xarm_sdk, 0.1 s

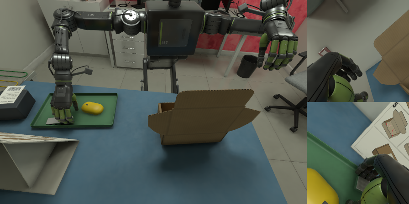R 435 -489 827, 3 0 -100, 100 -7 3, 57, tips 15 11 124, 21 83 125, 4 84 125, -12 83 122, -27 85 109. L 492 215 1101, 41 -11 -91, -88 23 -42, 33, tips 15 -23 124, 21 -71 126, 4 -71 126, -13 -72 122, -27 -74 109. Base. Camera 883 -204 1367, -68 10 -73, 10 99 4
right.set_servo_cartesian([434.9, -488.7, 826.7, 178.1, 0.0, 86.2])
right.set_gripper_position(506)
right.move_thumb(15.0, 11.1, 124.3)
right.move_index(21.0, 82.8, 125.3)
right.move_middle(4.1, 83.6, 124.9)
right.move_ring(-12.2, 83.2, 121.8)
right.move_little(-27.2, 85.3, 109.1)
left.set_servo_cartesian([491.7, 214.6, 1100.9, -155.0, 0.0, -104.5])
left.set_gripper_position(291)
left.move_thumb(14.6, -23.0, 124.5)
left.move_index(21.0, -70.7, 125.6)
left.move_middle(4.5, -70.9, 125.9)
left.move_ring(-12.7, -71.8, 121.8)
left.move_little(-27.0, -74.1, 109.4)
base.move(0.0, 0.0, 0.0)

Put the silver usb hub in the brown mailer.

right.set_servo_cartesian([437.8, -490.8, 824.8, 179.6, 0.1, 89.2])
right.set_gripper_position(502)
right.move_thumb(15.1, 10.9, 124.3)
right.move_index(20.8, 83.5, 125.3)
right.move_middle(4.0, 81.8, 125.3)
right.move_ring(-12.3, 83.1, 121.8)
right.move_little(-28.0, 85.6, 109.1)
left.set_servo_cartesian([491.7, 214.5, 1101.0, -155.1, 0.0, -104.5])
left.set_gripper_position(293)
left.move_thumb(14.8, -23.3, 124.5)
left.move_index(21.0, -70.8, 125.6)
left.move_middle(4.0, -70.5, 125.8)
left.move_ring(-12.6, -71.6, 121.8)
left.move_little(-27.1, -73.5, 109.4)
